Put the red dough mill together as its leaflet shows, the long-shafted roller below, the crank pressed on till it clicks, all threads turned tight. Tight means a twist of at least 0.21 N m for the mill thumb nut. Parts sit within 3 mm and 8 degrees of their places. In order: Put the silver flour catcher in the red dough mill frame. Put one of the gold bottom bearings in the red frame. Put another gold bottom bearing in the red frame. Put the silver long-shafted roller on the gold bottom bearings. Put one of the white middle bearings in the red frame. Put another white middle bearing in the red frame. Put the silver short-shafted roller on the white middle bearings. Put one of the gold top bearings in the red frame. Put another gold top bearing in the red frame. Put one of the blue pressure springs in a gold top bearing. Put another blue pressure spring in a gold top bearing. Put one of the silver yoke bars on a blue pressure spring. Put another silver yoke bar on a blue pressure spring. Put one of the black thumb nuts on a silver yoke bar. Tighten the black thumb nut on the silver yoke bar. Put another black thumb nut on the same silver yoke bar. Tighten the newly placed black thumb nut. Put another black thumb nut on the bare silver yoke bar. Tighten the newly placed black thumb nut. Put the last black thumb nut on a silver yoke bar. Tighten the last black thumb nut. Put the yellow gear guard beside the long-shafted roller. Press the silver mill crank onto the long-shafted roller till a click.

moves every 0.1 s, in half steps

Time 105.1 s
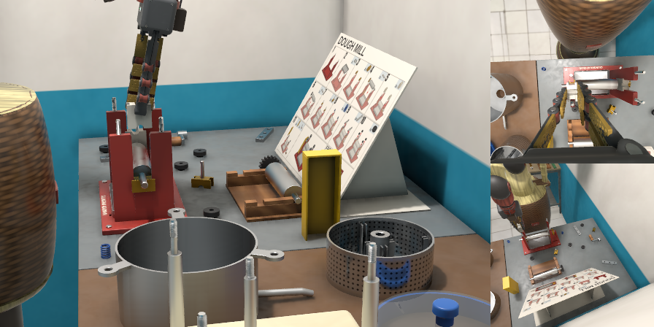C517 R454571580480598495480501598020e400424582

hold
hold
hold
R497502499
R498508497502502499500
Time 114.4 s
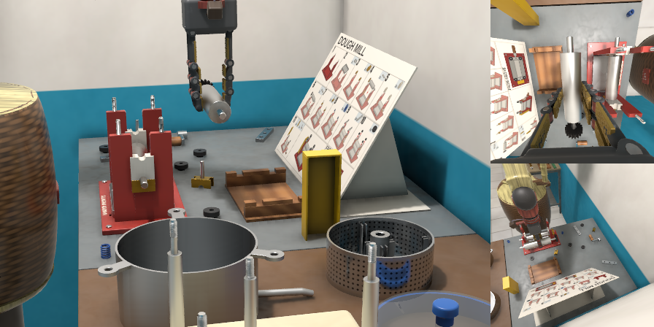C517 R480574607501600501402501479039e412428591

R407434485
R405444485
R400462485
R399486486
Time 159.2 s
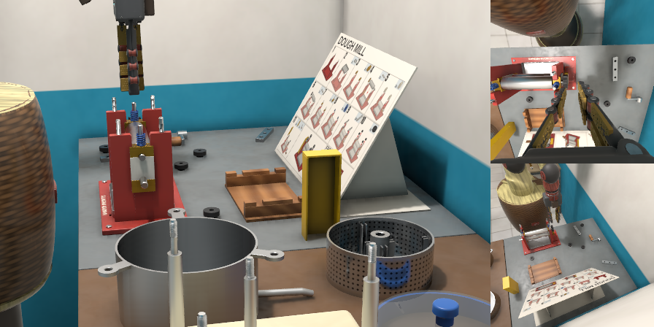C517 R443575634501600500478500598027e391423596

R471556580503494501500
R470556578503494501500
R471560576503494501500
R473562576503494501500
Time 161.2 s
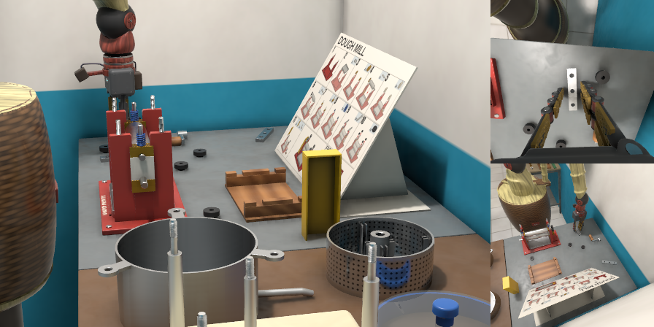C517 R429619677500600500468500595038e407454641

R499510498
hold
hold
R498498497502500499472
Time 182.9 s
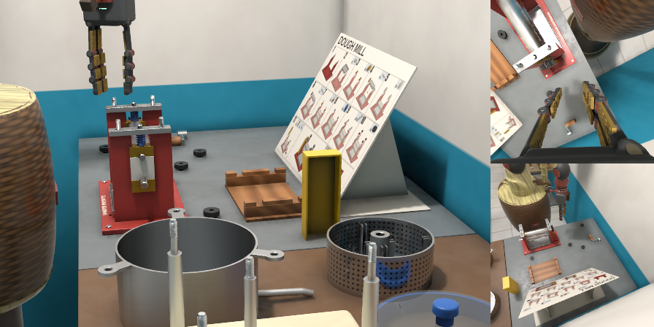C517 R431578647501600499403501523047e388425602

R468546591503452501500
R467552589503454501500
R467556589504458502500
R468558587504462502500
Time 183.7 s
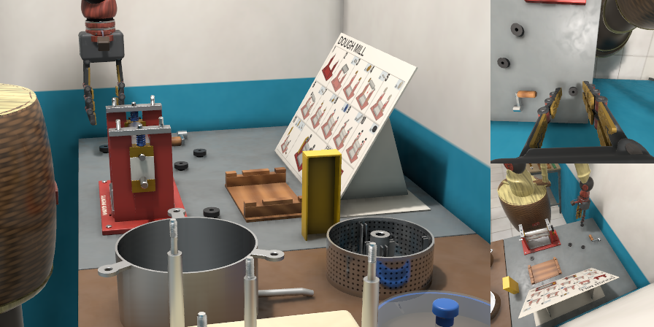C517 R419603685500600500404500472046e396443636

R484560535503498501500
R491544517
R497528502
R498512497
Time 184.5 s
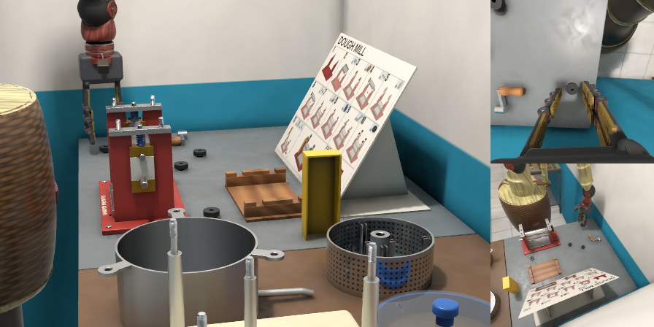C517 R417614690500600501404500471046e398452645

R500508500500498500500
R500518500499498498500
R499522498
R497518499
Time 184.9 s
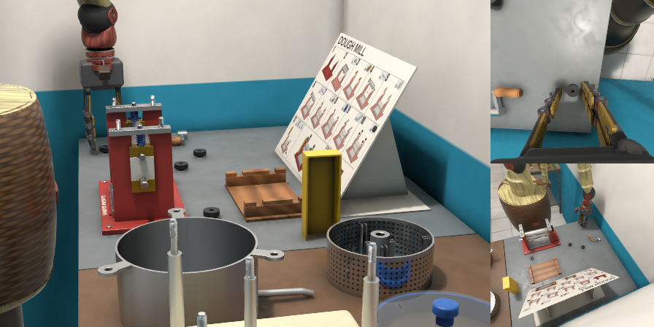C517 R417618690500600500405500470047e399454647

R498508497
hold
hold
R499496498502500499472
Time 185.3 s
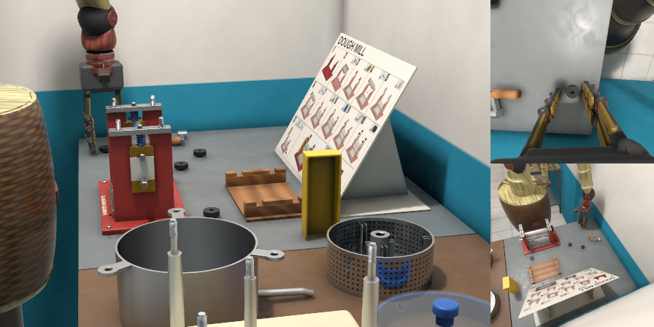C517 R417619690500600500405501470046e399455648

hold
R499498498500500500500
hold
hold
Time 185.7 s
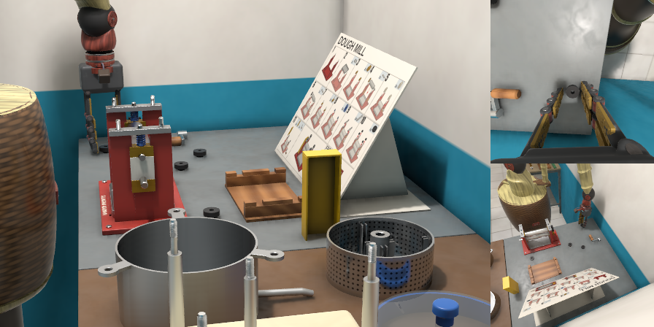C517 R417619690500600501405501470036e399456648

hold
hold
hold
hold
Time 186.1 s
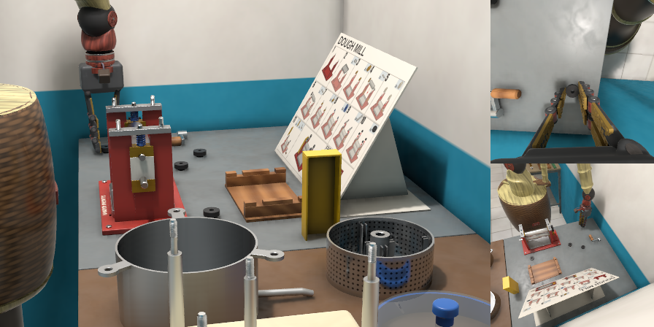C517 R417619690500600501405501470027e399455648

hold
hold
hold
R500480496
R501460490500496500500
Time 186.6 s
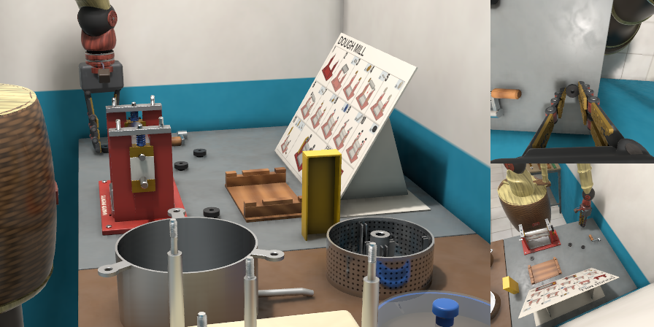C517 R417618690501600501405501470027e399455647

R507438465500484500500
R513426439500468500500
R518422422500454500500
R522424415498444501500
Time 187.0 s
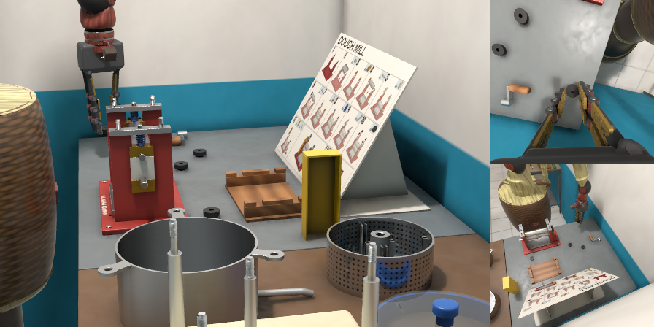C517 R420604679500600502413501450027e397443633

R522426415498436501500
R522428415497428499500
R521430411497426499500
R523432410499424498500
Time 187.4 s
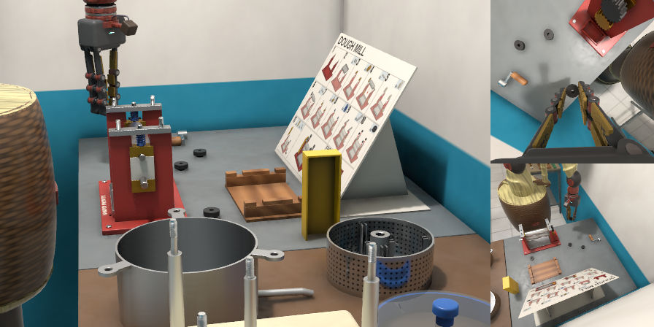C517 R425589661500600502448501414027e393431614

R523432410498426501500
R522434408497428499500
R525434409497434499500
R524436407497440499500
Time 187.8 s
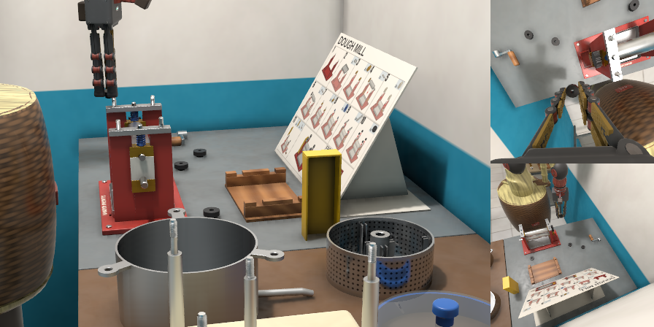C517 R430575642499600502498502400027e385423596

R525438406497454499500
R524448407497466499500
R520474423497482499500
R514500445
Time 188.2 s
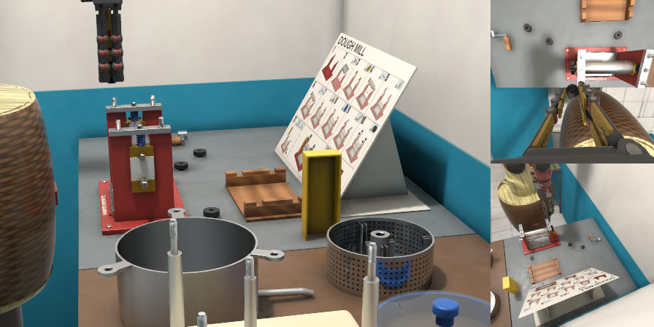C517 R434565623499600502524502403027e375420585

R508516470
R503520489
R501512497
R499502498
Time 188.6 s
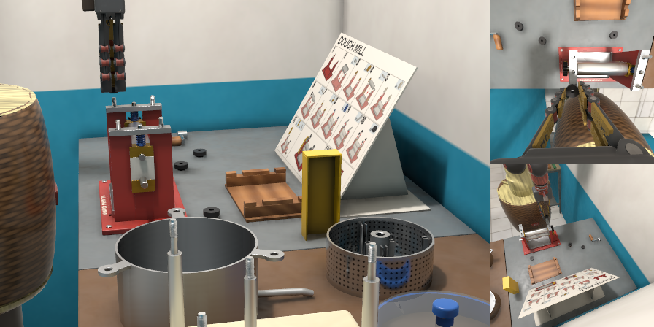C517 R436569620499600500524500403027e378420586

hold
hold
hold
hold
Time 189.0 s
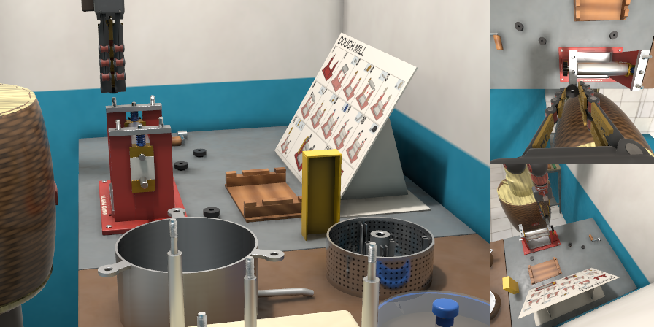C517 R435569620500600500524500403027e377420586

hold
R500504496
R499510494
R498512497
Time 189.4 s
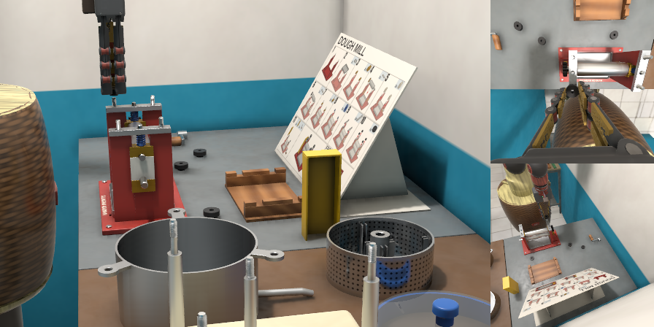C517 R436571619499600500524500403027e379421586

R499510498
R501510497
R500512496
R500510496
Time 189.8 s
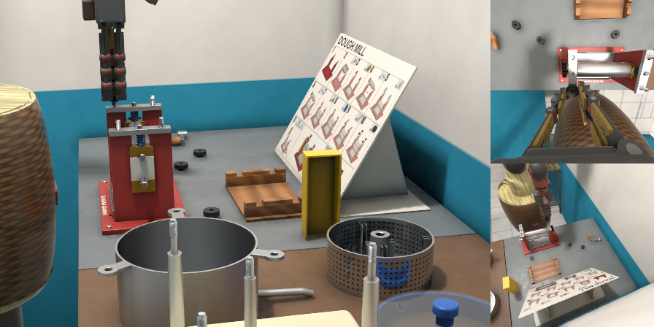C517 R436574619500600500524500403027e381422588

R501508497
hold
R502502496
hold
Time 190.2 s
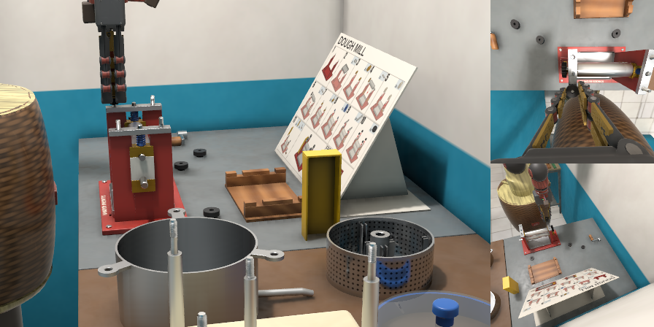C517 R435574619499600500524501403027e382422588

hold
R502502496499546498504
R502502496499592498500
R502502496499610498500
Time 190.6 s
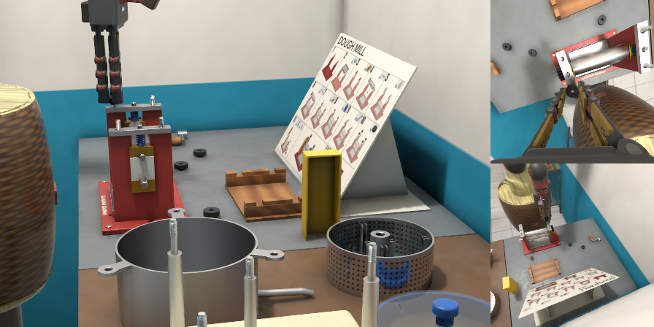C517 R436574620500600501482501402027e382422588

R502502496499612498500
R501502495500614500500
R501502495500614500500
R501502495498614501500
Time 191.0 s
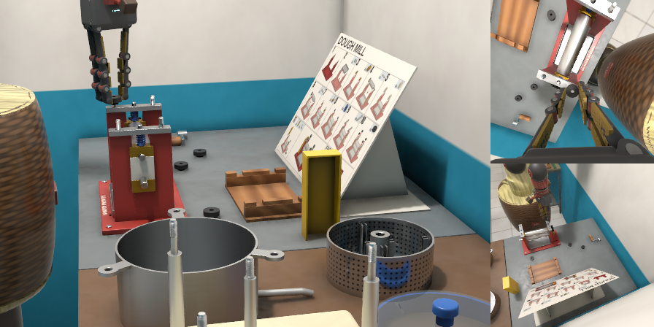C517 R436574620500600501415501447027e382422588

R500502496498614501500
R500502496500614500500
R499502494500614500500
R499502494500614500500
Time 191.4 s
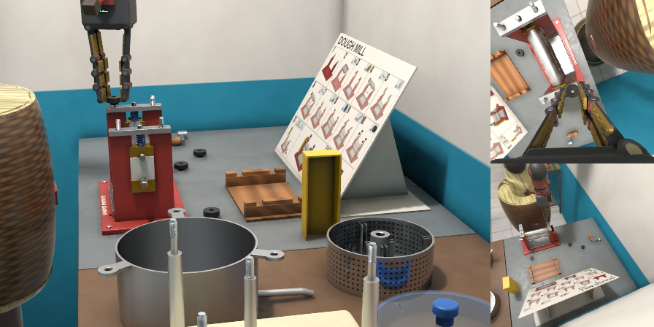C517 R436575620500600501404500527027e382422588

R497502495498614501500
R498502497498614501500
R498500497500614500500
R498500497500614500500
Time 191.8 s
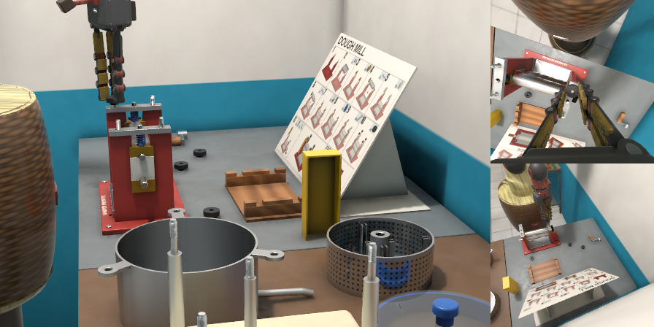C517 R436575619501600501456500590027e382421588

R498500497500614500500
R498500497500614500500
R498500497500614500500
R499500498500614500500
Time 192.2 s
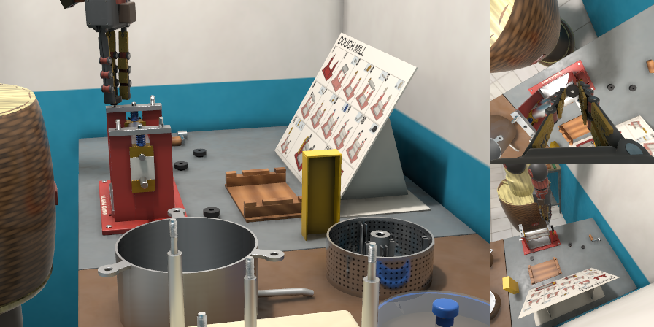C517 R436575619501600500536500593027e382421588

R499500498500614500500
R499500498502614499500
R499500498502614499500
R499500498500614500500
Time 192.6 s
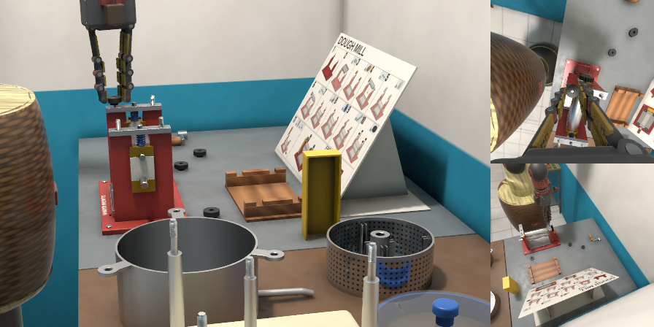C517 R436575619501600500593499536027e382421588

R500500500500614500500
R500500500502614499500
R502500499502614499510
R502500499500614500508
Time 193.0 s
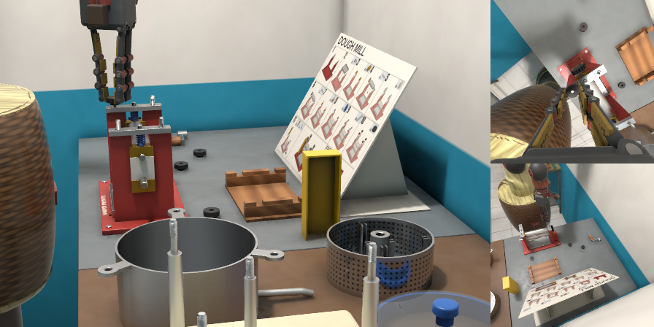C517 R436575619500600500589500455027e382421589

R502500499500608500500
R502500499502568499500
R501500497502526499500
hold
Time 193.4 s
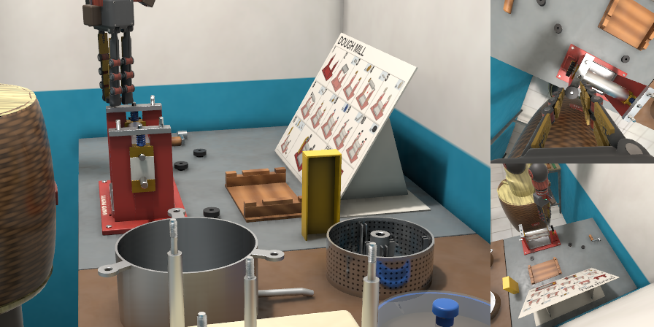C517 R436575619500600500564500423035e383421589

hold
hold
R499496498
hold
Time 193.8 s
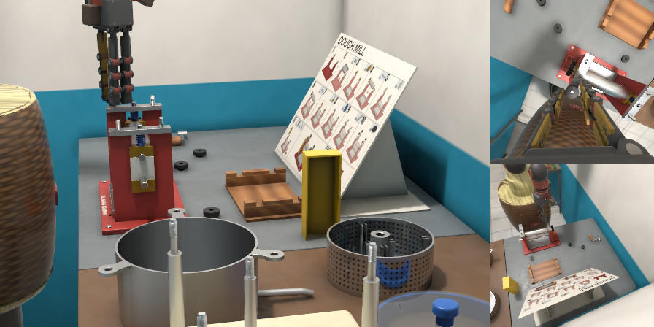C517 R436575619500600500564500423035e382421589

hold
hold
R498498497
R498500497500492500500
R498500497500454500500
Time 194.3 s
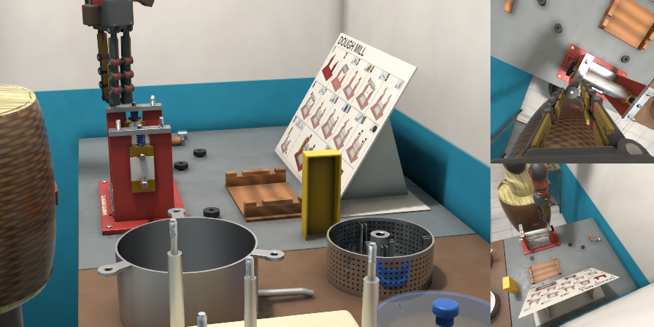C517 R436575619500600500566500425035e383421589

R499498498500412500500
R499496498500392500500
R499496498502388499500
R499498498502388499500
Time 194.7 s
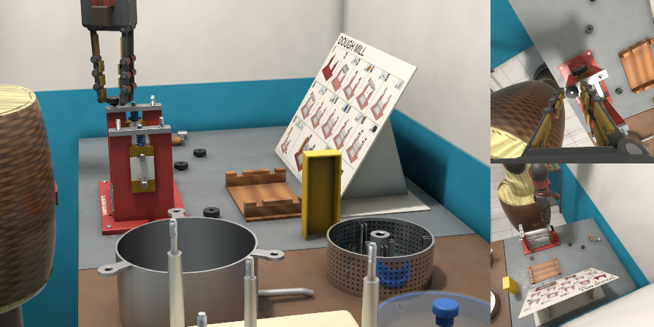C517 R436575619500600500599500487035e383421589

R498498497500388500500
R498498497500388500500
R499498498502386499500
R499498498502386499500
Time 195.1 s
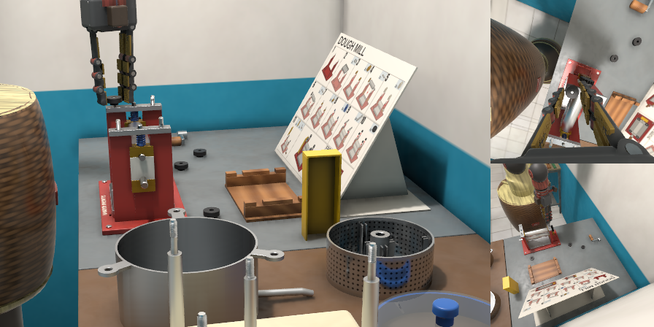C517 R436575619501600501576499565035e383421589

R498496497499388498500
R500496496499388498500
R499498498500388500500
R499498498500388500500
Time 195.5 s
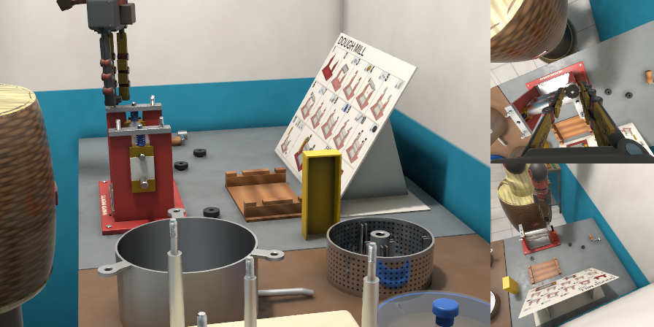C517 R436575619501600501503499600035e382421589

R499498498500386500500
R498496497500386500500
R498496497500388500500
R499498498500388500500
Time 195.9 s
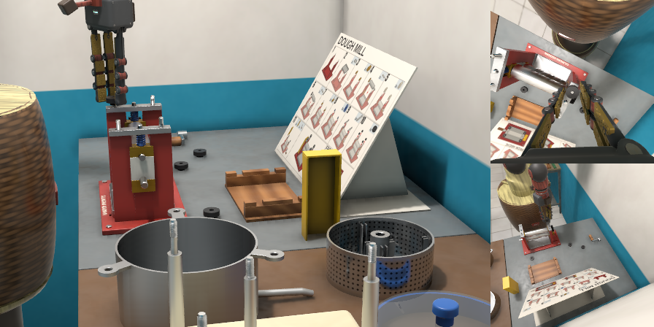C517 R436575619500600501428500569035e382421589

R499498498500388500500
R501498497502388499500
R501496497502386499500
R498496497500386500500
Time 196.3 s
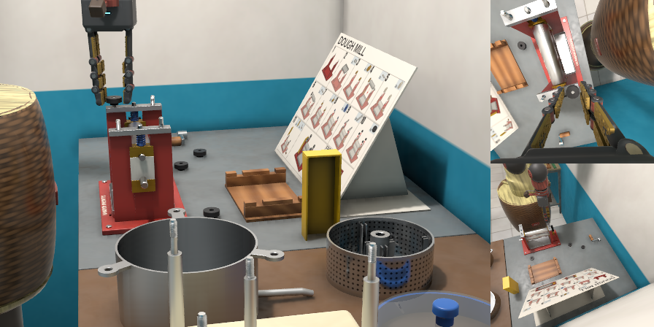C517 R436575619500600501400500493035e383421589

R498498497499388498500
R499498498502388499500
R499498498500388500500
R498496497500388500500
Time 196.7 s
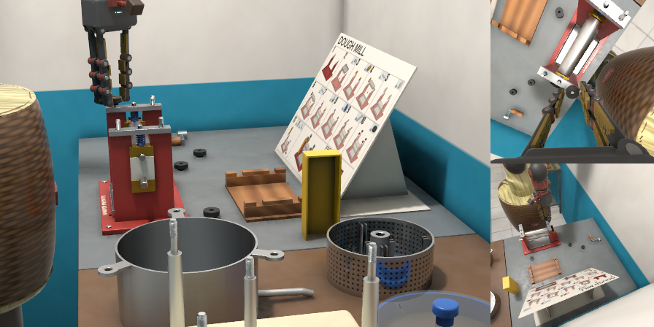C517 R436575619500600500438500422035e383422589

R498496497500386500485
R499496498502386499500
R499498498502396499500
R498498497500434500500
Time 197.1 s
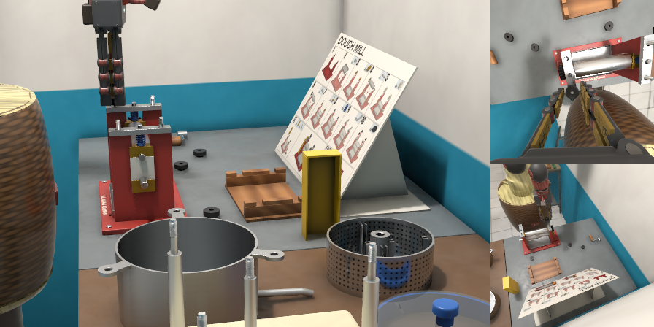C517 R436575619500600500515500401034e383422589

R498498497500482500500
R499498498500542500500
R498496497500590500500
R498496497500610500500
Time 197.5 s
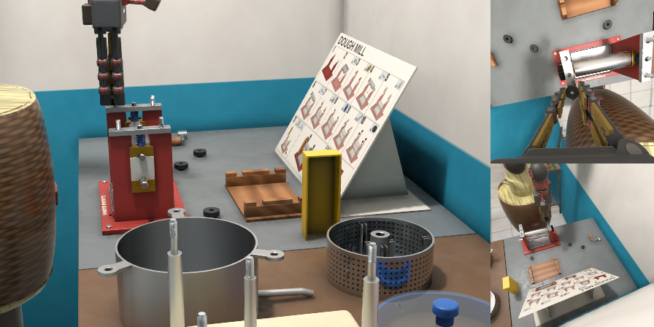C517 R436575619500600500493500400027e383421589

R498496497500612500500
R499496498500612500500
R499496498500614500500
R499496498500614500500
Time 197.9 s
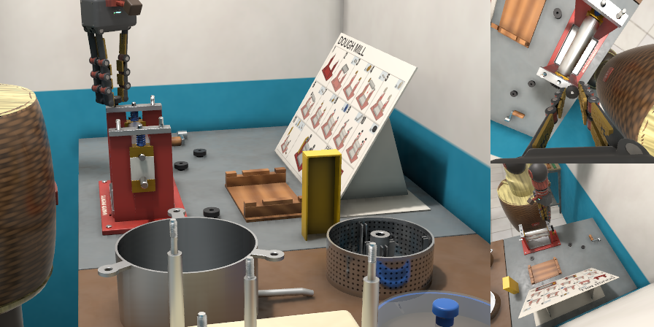C517 R436575619500600501421501438027e383421589

R499496498500612500504
R501496497500612500500
R501496497501614502500
R501496497500614500500
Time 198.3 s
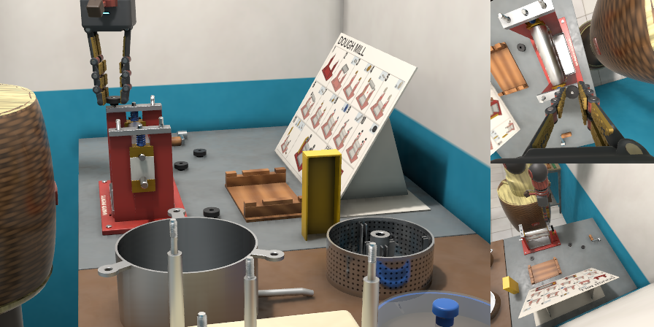C517 R436575619500600501401500517027e383421589

R501496497500612500500
R501496497501612502500
R501496497500612500500
R501496497500612500500
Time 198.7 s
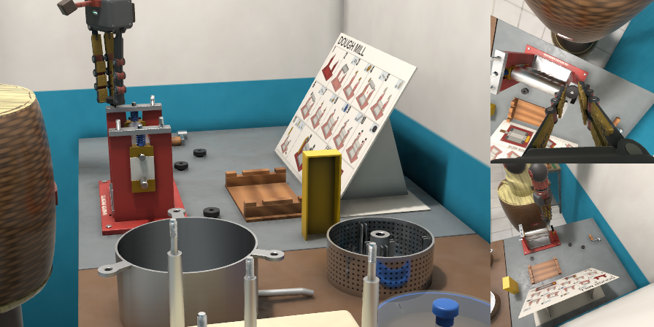C517 R436576619501600500446500584027e383421589

R501496497502614499500
R501496497500614500500
R501496497500612500500
R501496497500612500500
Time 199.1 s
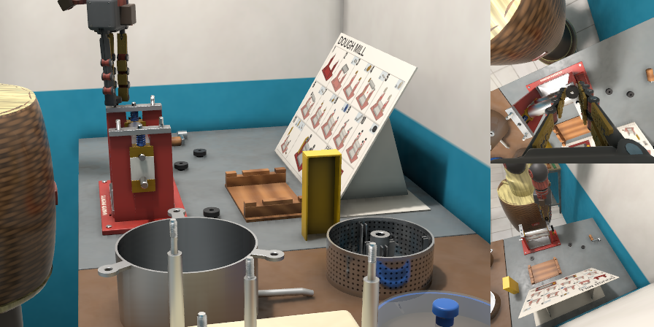C517 R436576619500600500527500596027e383421589

R501496497500614500500
R501496497500614500500
R500496496500612500500
R500496496500612500500
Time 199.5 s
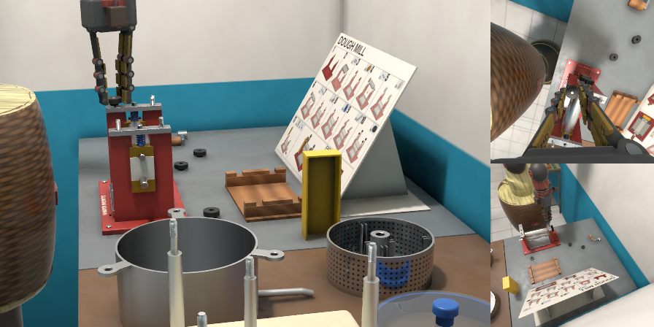C517 R436576619500600500589499545027e383421589

R500496496500614500500
R500496496500614500500
R500494496500612500510
R500494496500612500508
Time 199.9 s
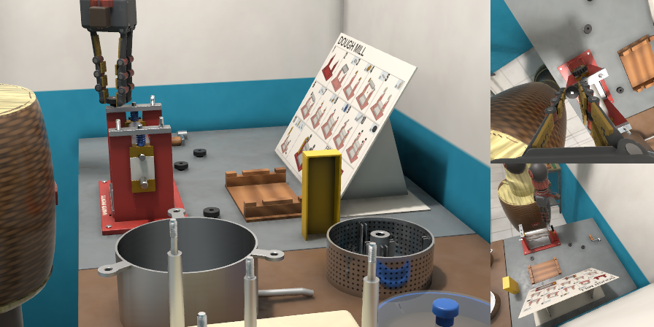C517 R436576619500600501593500464027e383421589

R500494496500606500500
R500494496498566501500
R500494496498524501500
R499496498500504500500
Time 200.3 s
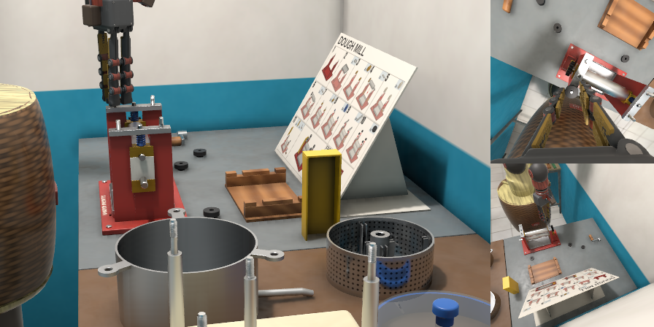C517 R436575619500600500564500423035e383421589

hold
hold
hold
hold
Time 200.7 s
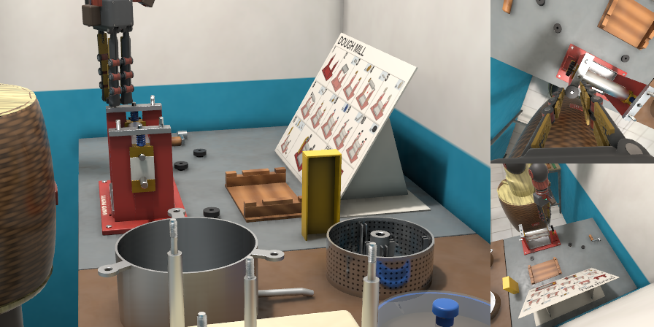C517 R436575619500600500564500423035e383421589

R499498498500454500500
R499498498500406500500
R498498497500388500500
R498496497502388499500
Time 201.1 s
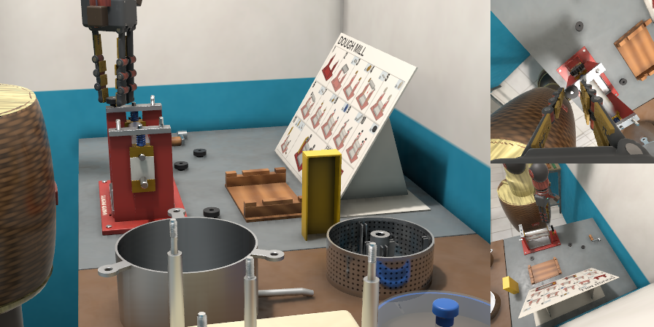C517 R436575619500600500594500467035e384421589

R498496497502388499500
R501496497500388500500
R501498497500386500500
R499498498500386500500
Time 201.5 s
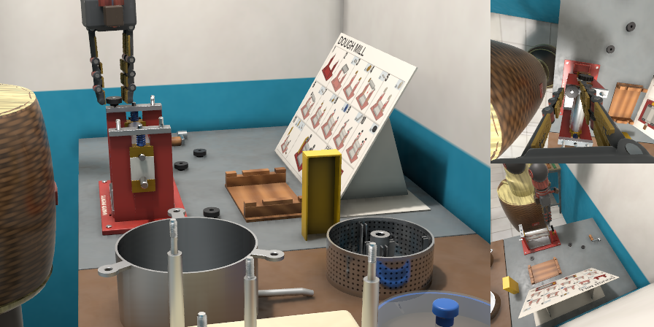C517 R436575619501600500588499548035e383421589

R498498497500388500500
R498496497500388500500
R499496498500388500500
R499498498502388499500
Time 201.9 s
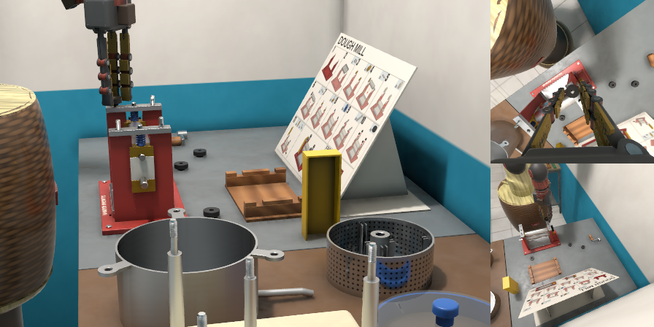C517 R436575619501600500524500597035e383421589

R499498498502386499500
R498498497500386500500
R498496497500388500500
R499496498500388500500
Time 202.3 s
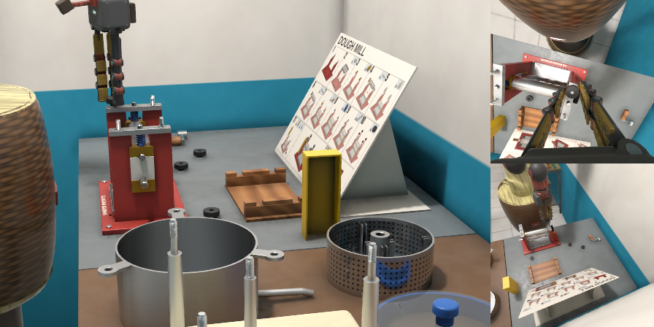C517 R436575619500600501444499583035e383421589

R501498497499388498500
R499498498501386497500
R498498497502386499500
R498496497500388500500
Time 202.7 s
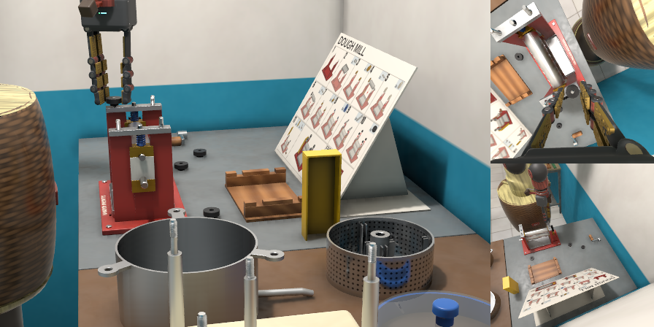C517 R436575619500600501401500514035e383421589

R499496498500388500500
R499498498500388500500
R498498497500388500500
R498498497500386500500
